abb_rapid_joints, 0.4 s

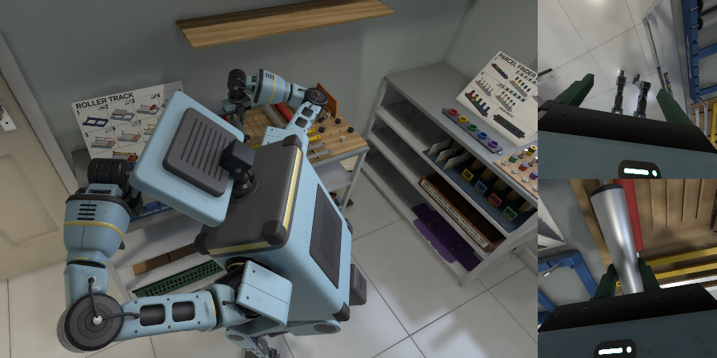R joints 125 111 -79 121 -85 101 63, 291 -550 897, 0 -1 -100, -80 -60 1, 37. L joints 155 34 -85 108 -58 102 -101, 413 128 1067, 0 0 -100, 0 -100 0, 110. Torso joints 306. Base. Camera 10 586 1880, 7 -66 -75, -98 -18 7
T_ROB_R: MoveAbsJ [125.1,110.7,-78.9,120.8,-84.5,101.2,63.3], vmax, fine, tool0;
T_ROB_R: g_MoveTo 37.1;
T_ROB_L: MoveAbsJ [154.7,34.2,-85.1,108.1,-57.9,102.2,-101.4], vmax, fine, tool0;
T_ROB_L: g_MoveTo 110.0;
Set_torso [306.5];
Set_base [0.0,0.0,0.0];

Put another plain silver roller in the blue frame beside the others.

T_ROB_R: MoveAbsJ [125.3,97.2,-77.2,126.9,-81.5,101.8,83.3], vmax, fine, tool0;
T_ROB_R: g_MoveTo 27.1;
T_ROB_L: MoveAbsJ [154.6,34.3,-85.2,108.3,-58.0,102.1,-101.4], vmax, fine, tool0;
Set_base [-0.1,0.0,0.0];
